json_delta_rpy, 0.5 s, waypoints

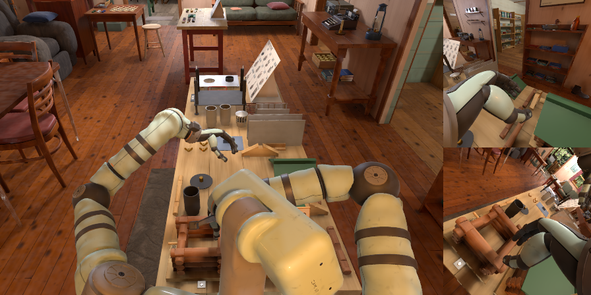R 400 133 185, -8 1 -100, 90 44 -7, 32, tips 13 17 104, 18 62 105, 4 62 105. L 596 144 298, -22 -68 -70, -94 34 -3, 38, tips 13 -14 104, 18 -65 105, 4 -65 105. Base. Camera -110 -33 836, 79 22 -58, 27 -96 0

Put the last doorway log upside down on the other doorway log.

{"right": {"position": {"x": 42.2, "y": -105.8, "z": 129.1}, "rotation": {"roll": 0.3, "pitch": -1.0, "yaw": 23.6}, "thumb": {"thumb_x": 0.1, "thumb_y": -0.4, "thumb_z": 0.0}, "index": {"index_x": 0.0, "index_y": 0.4, "index_z": 0.0}, "middle": {"middle_x": 0.0, "middle_y": 0.1, "middle_z": 0.0}}, "left": {"position": {"x": 44.2, "y": -19.5, "z": 10.2}, "rotation": {"roll": -25.4, "pitch": 18.4, "yaw": 12.1}, "thumb": {"thumb_x": 0.1, "thumb_y": 0.2, "thumb_z": 0.0}}}
